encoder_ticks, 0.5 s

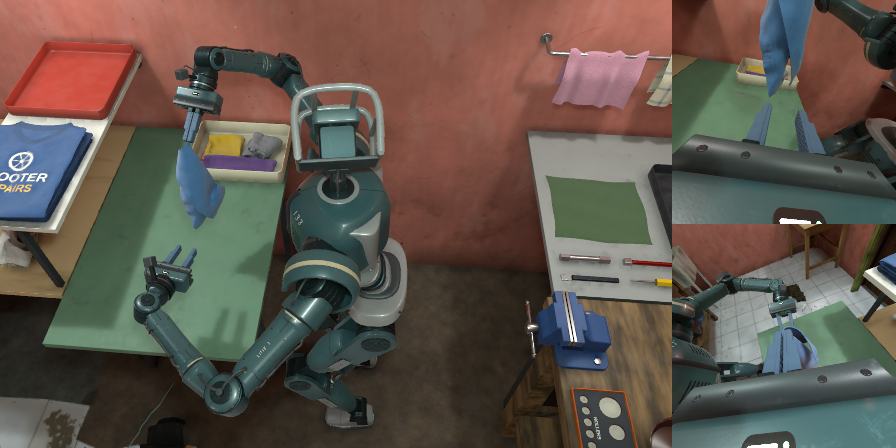R joints 110 54 -67 101 132 -70 -19, 415 -103 1275, 16 83 -54, 98 -19 0, 1. L joints 62 52 -65 99 147 -59 -78, 436 73 1021, -16 -97 -21, -99 16 0, 34. Torso joints 363. Base. Camera -63 914 2274, 7 -61 -79, -100 -9 -1
3295,2663,1283,3202,3551,1251,1828,1,2751,2640,1305,3172,3717,1379,1164,34,363,0,0,2048

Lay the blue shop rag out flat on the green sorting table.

3295,2663,1283,3202,3552,1251,1827,0,2801,2380,1296,2866,3685,1139,1095,30,363,0,0,2048
